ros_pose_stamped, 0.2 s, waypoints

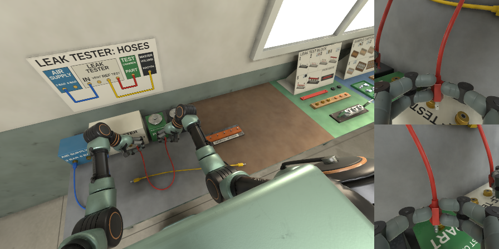R 542 -62 86, 9 49 -87, 16 85 50, 8, tips 0 -14 130, 12 11 131, -12 11 131. L 541 70 85, 3 -45 -89, -14 88 -45, 7, tips 0 14 130, 12 -9 130, -12 -11 131. Base. Camera 124 -27 754, 57 -22 -79, -36 -93 0
right_pose: {position: {x: 0.5420, y: -0.0624, z: 0.0857}, orientation: {x: 0.088, y: 0.962, z: 0.259, w: 0.022}}
right_gripper: {position: 0.0083}
right_thumb: {thumb_x: 0.0000, thumb_y: -0.0145, thumb_z: 0.1296}
right_index: {index_x: 0.0115, index_y: 0.0109, index_z: 0.1310}
right_middle: {middle_x: -0.0115, middle_y: 0.0109, middle_z: 0.1311}
left_pose: {position: {x: 0.5409, y: 0.0705, z: 0.0853}, orientation: {x: 0.074, y: -0.970, z: 0.232, w: 0.002}}
left_gripper: {position: 0.0069}
left_thumb: {thumb_x: 0.0000, thumb_y: 0.0138, thumb_z: 0.1304}
left_index: {index_x: 0.0115, index_y: -0.0088, index_z: 0.1304}
left_middle: {middle_x: -0.0115, middle_y: -0.0115, middle_z: 0.1306}
base: {forward: 0.0000, left: 0.0000, turn_left: 0.000}

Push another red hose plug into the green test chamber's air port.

right_pose: {position: {x: 0.5482, y: -0.0508, z: 0.0598}, orientation: {x: 0.020, y: 0.965, z: 0.261, w: 0.014}}
right_gripper: {position: 0.0000}
right_thumb: {thumb_x: 0.0000, thumb_y: 0.0049, thumb_z: 0.1151}
right_index: {index_x: 0.0115, index_y: -0.0071, index_z: 0.1180}
right_middle: {middle_x: -0.0115, middle_y: -0.0045, middle_z: 0.1225}
left_pose: {position: {x: 0.5469, y: 0.0584, z: 0.0604}, orientation: {x: 0.008, y: -0.974, z: 0.227, w: 0.017}}
left_gripper: {position: 0.0000}
left_thumb: {thumb_x: 0.0000, thumb_y: -0.0056, thumb_z: 0.1158}
left_index: {index_x: 0.0115, index_y: 0.0051, index_z: 0.1214}
left_middle: {middle_x: -0.0115, middle_y: 0.0075, middle_z: 0.1177}
